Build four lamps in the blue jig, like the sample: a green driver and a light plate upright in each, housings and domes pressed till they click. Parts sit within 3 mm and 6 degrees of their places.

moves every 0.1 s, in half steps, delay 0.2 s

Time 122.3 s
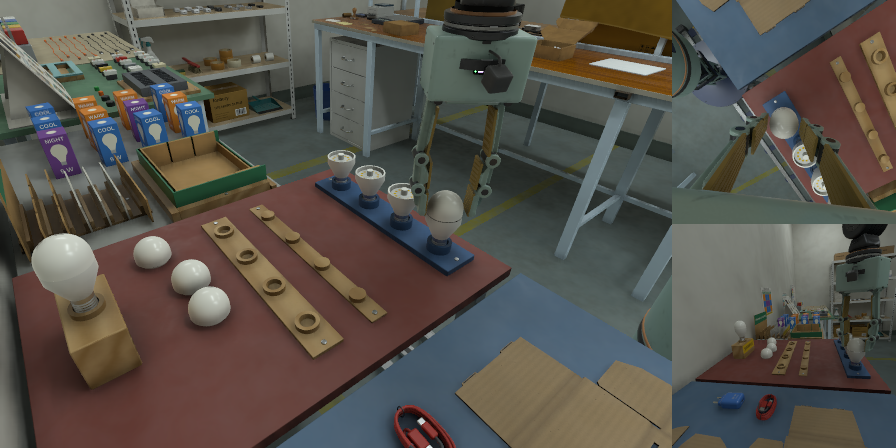C534 R544582388500600500400500503064e596392374

R501468498
R501442498500500500460
R503450499500500500460
R497484501500500500460
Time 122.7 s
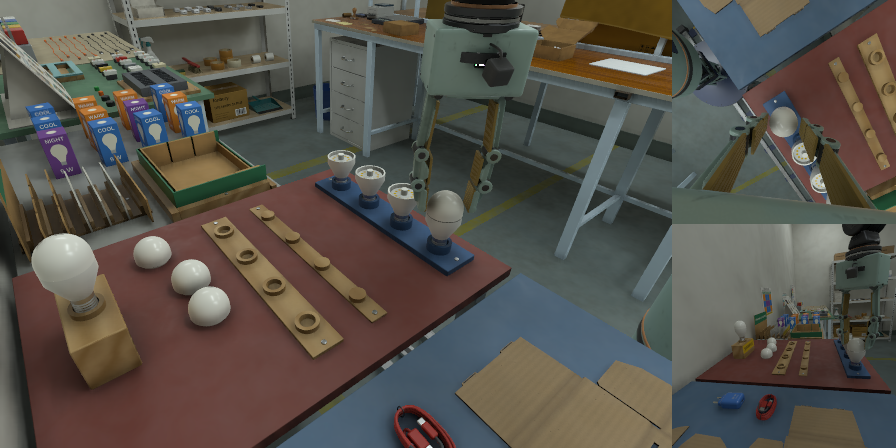C534 R544578388500600500400500503064e598391374

hold
R500500500500500500467
hold
hold
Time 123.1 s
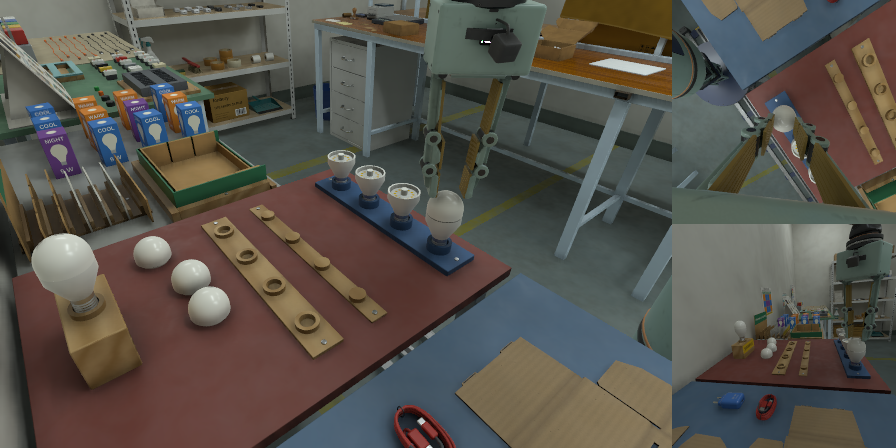C534 R544574388500600500400500503032e604388372

hold
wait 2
R500508500
R500516500
R500520500
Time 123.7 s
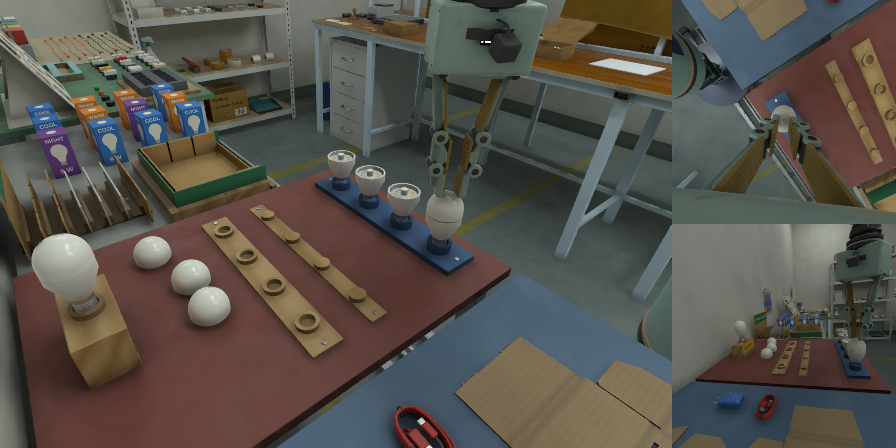C534 R544574388499600500400499503021e604388372

R500522500
R500528500
R500530500
R500530500498500499497
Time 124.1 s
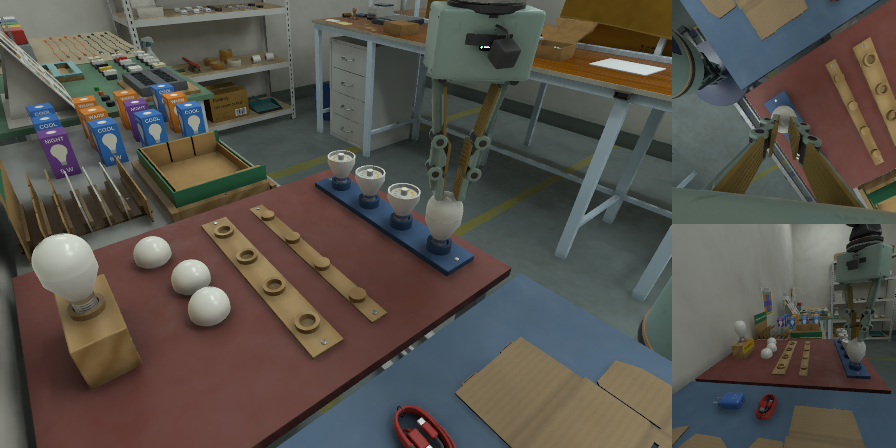C534 R544575388499600500400499503021e603389373

R500530500499500497508
hold
R501530498500500500490
R501530498500500500510
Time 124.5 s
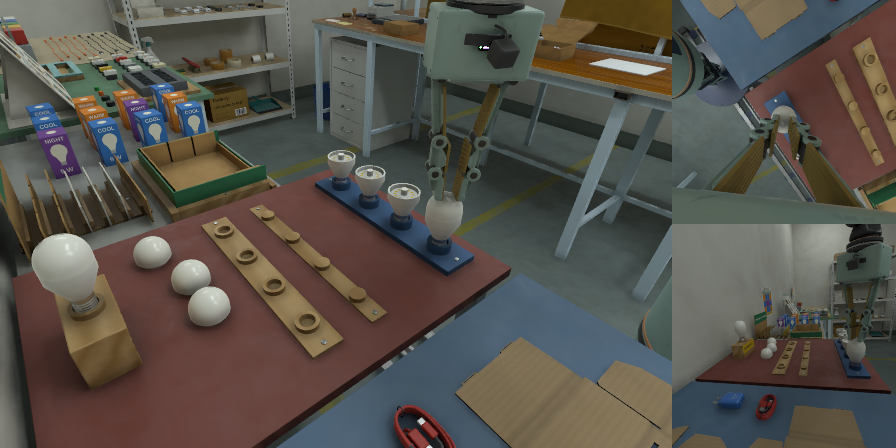C534 R544575388500600500400500503020e602389373

hold
R500530500500500500497
hold
hold
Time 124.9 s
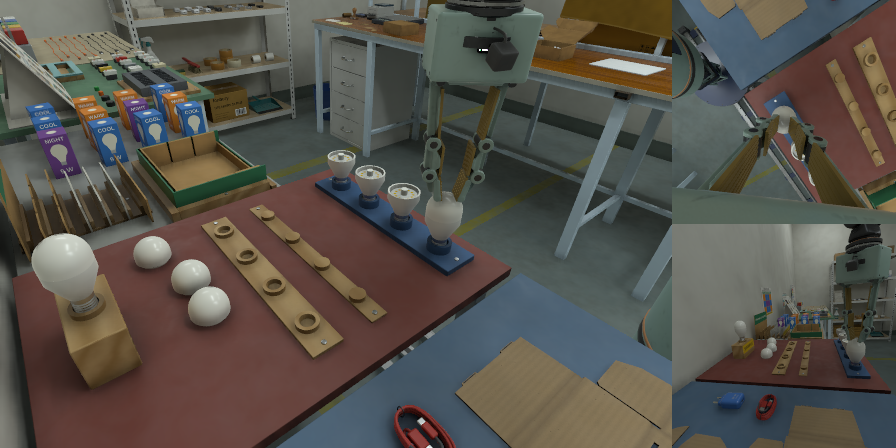C534 R544576388499600500400499503029e602389373

hold
hold
R500510500
R498488499498500499540
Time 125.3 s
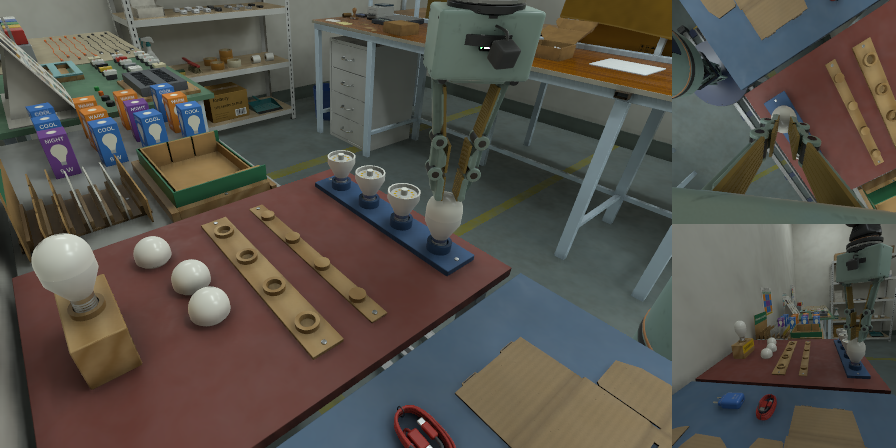C534 R544575388499600500400499503020e602389373

R483458494500500500540
R463436484500500500540
R432450470500500500540
R407482463500500500536
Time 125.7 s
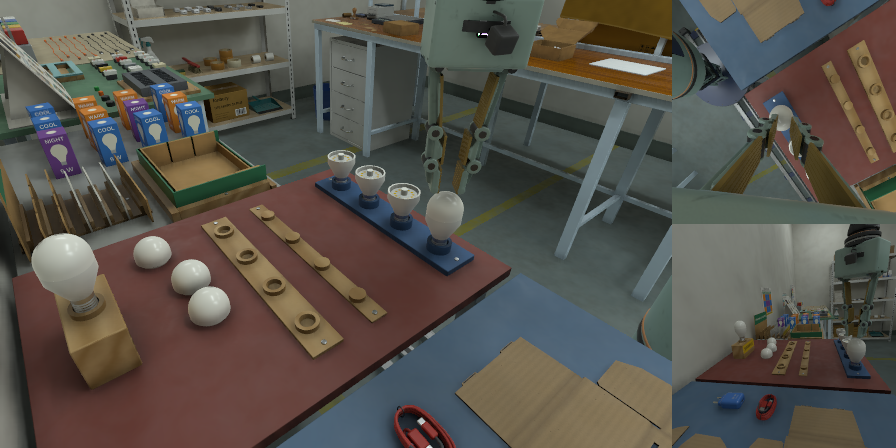C534 R540568386499600500400499503039e607387370

R394510458
R395524456
R394532458
R395534456
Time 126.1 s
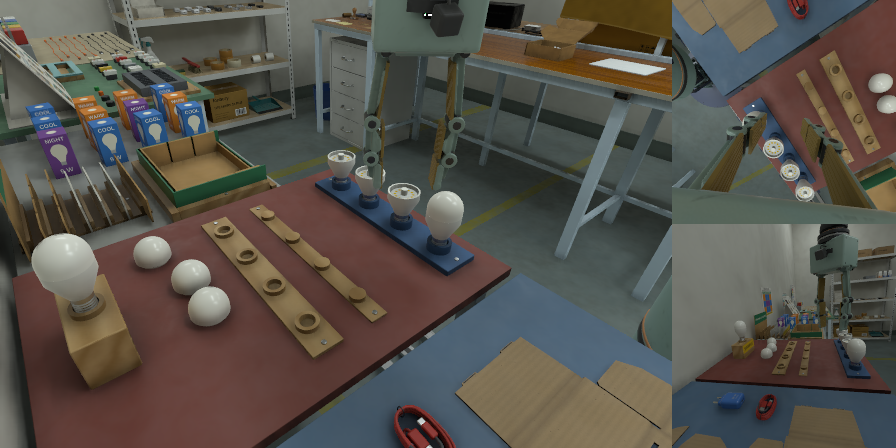C534 R520567378501600501400501503075e595392366

R397532457
R395534456
R394536458
R396536459499500504500
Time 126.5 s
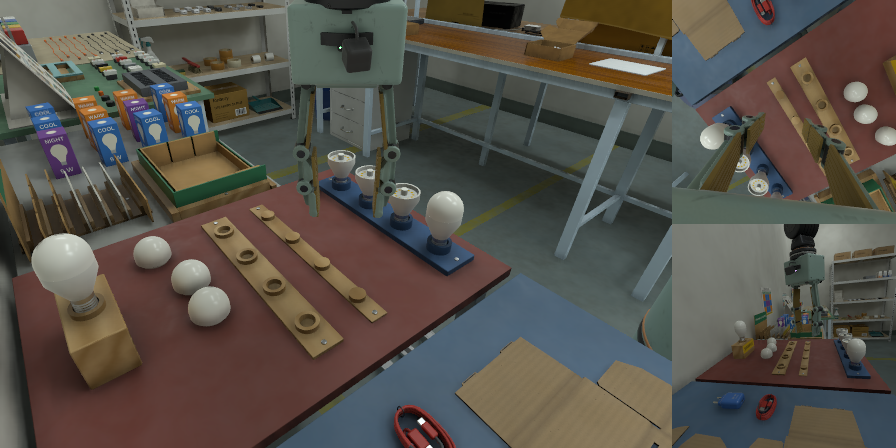C534 R499574369501600501400501503075e577402363

R397534457
R395534456
R394536458
R398538459
